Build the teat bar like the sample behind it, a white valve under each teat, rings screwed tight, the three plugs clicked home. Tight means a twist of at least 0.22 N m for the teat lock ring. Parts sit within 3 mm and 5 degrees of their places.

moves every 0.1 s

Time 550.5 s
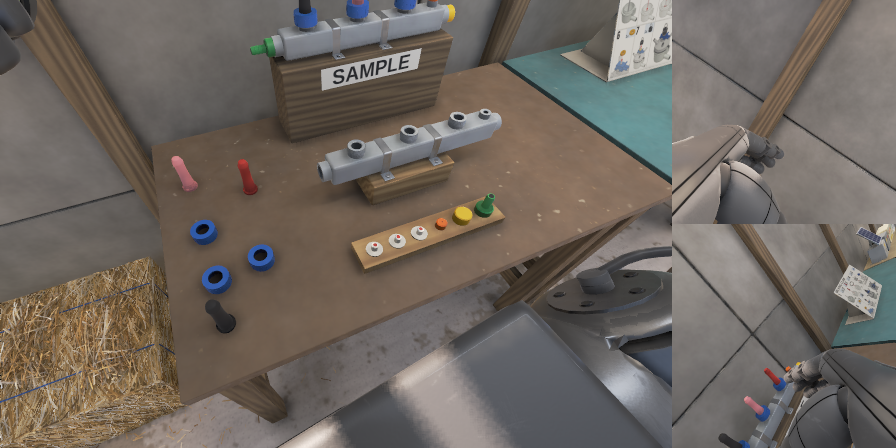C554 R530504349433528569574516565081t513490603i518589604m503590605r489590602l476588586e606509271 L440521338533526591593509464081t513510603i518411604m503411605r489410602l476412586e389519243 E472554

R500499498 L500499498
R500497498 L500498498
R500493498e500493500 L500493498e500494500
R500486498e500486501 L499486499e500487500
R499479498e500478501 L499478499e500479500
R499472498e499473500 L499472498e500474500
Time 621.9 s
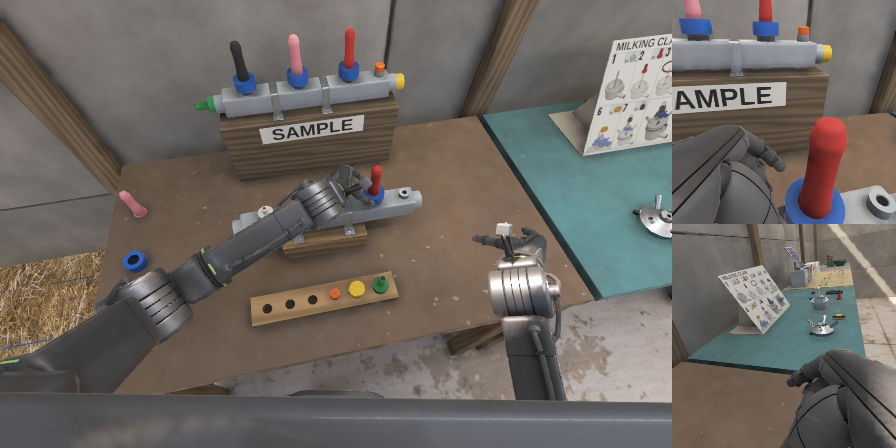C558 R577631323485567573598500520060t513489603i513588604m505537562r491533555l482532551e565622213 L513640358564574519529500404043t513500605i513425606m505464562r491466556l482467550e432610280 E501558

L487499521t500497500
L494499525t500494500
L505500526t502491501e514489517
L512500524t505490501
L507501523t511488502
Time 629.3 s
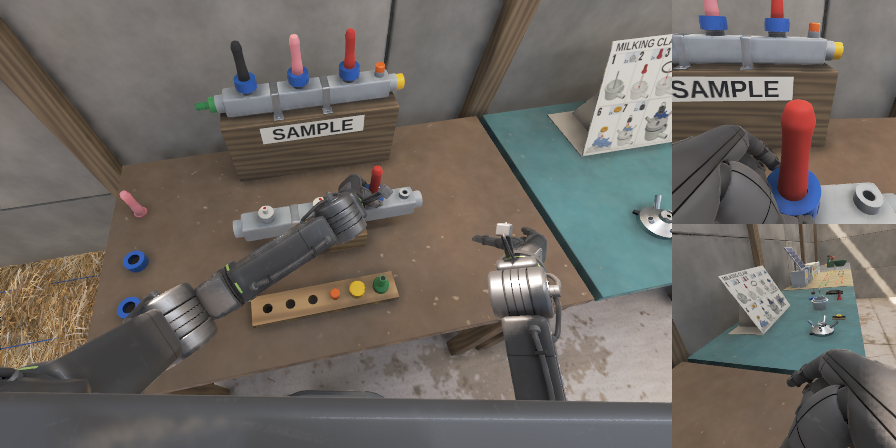C558 R577631323485567573598500520060t513489603i513588604m505537562r491533555l482532551e566622213 L518642355561575527540501408025t515485604i511431605m505464560r491466554l482467548e441614276 E501558

L499501501499523502500t501463486i506537488m500500497l501500498
L499501501499524502500t500463486m500500497r500500498
L500501502499525502500r500500498l500500498
L501501502499525501500t499463486m500500497r500500498l500500498e479475525
L501501501499524501500
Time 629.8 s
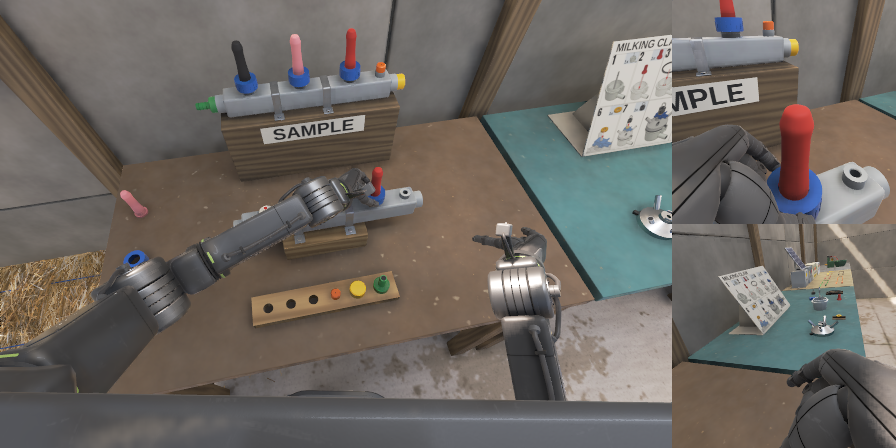C558 R577631323485567573598500520060t513489603i513588604m505537562r491533555l482532551e566622214 L518642355564577506508501400024t515485605i511432605m505464556r492466551l482467545e432607283 E501558

L501501501499520501500m500500498r500500498l500500498
L501501500500515501500
L502501500500511501500t499463485m500499498r500499498l500499499
L502502499500509501500
L502502499499509501500
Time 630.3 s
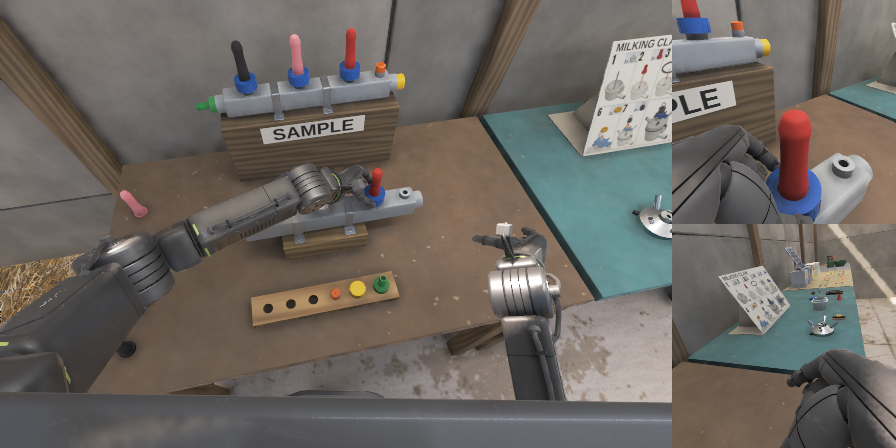C558 R577631323485567573598500520060t513489603i513588604m505537562r491533555l482532551e566622213 L518642355563577494489501401025t514484604i511432605m505463553r492465549l482466544e428600289 E501558

L502502499499509501500
L502502499500514501500t500464486m500499500r500499499l500499499
L502503499500518502500
L502503500500522502500
L502503501500523502500
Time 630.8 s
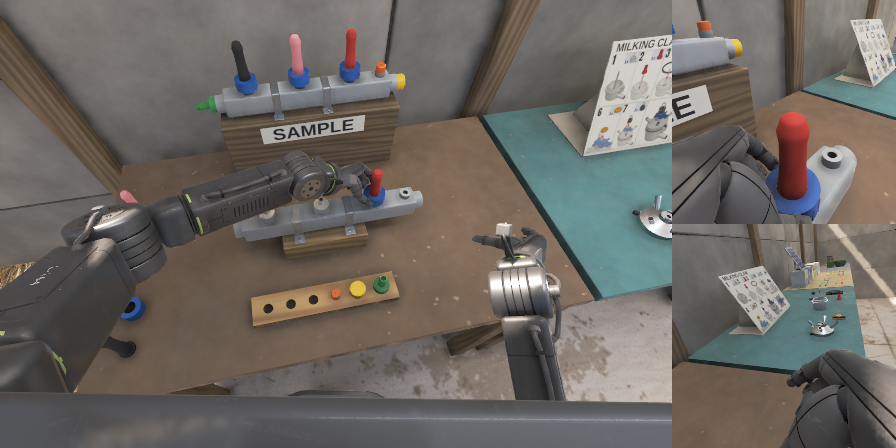C558 R578631323485567573598500520060t513489603i513588604m505537562r491533555l482532551e566622213 L518642355559578480468500405025t513484604i511431605m505462553r492465548l482465543e428592295 E501558

L502502501501523502500
L503502501501524502500
L503502500501524502500
L504502500501525501500
L505502499501525501500
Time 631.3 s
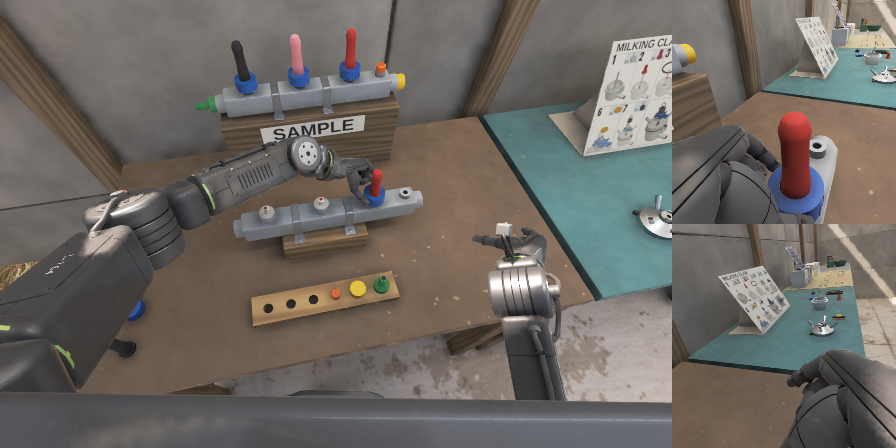C558 R578631323485567573598500520060t513489603i513588604m505537562r491533555l482532551e566622213 L518642356548580464440500420025t515485605i511432604m505462553r492465548l482465543e435589299 E501558

L505501497501525501500t497464486r500499499
L505501496501519501500
hold
hold
hold
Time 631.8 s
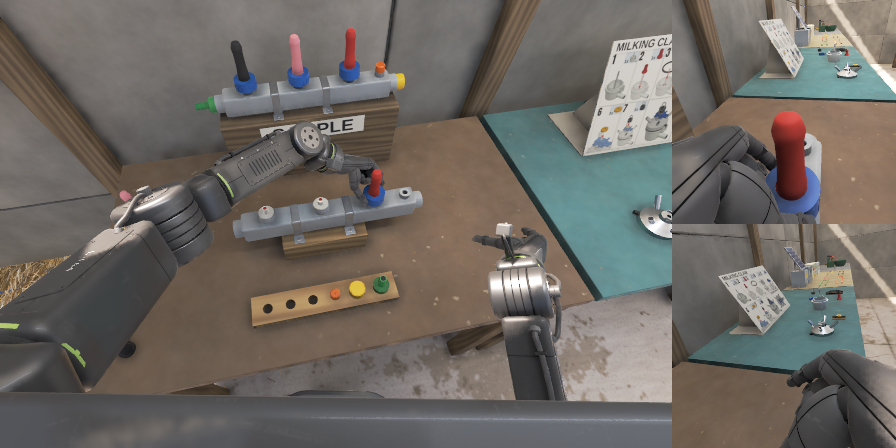C558 R577631323485567573598500520060t513489603i513588604m505537562r491533555l482532551e566622213 L518643356540581457426501432025t516485605i511432604m505462553r492464547l482465543e443588300 E501558

Lt494463485
hold
L501499497t496480495i504520497
L501496497t501500500i500501500
L501494497t500501500i500499500
L501493497t500501500i500499500
L500493497t500501500i500499500
